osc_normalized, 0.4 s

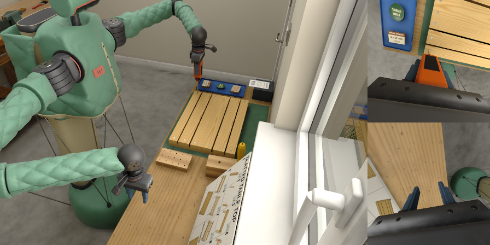R 545 -499 132, 0 0 -100, -100 -1 0, 48. L 522 345 187, 2 1 -100, 0 -100 -1, 42. Base. Camera 904 -1049 1009, -24 73 -64, 95 32 0

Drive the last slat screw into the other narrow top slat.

[0.000, 0.000, 0.000, 0.000, 0.000, 0.000, 0.14, -0.001, 0.000, -0.016, 0.000, 0.000, 0.000, 0.42, 0.000, 0.000, 0.000]
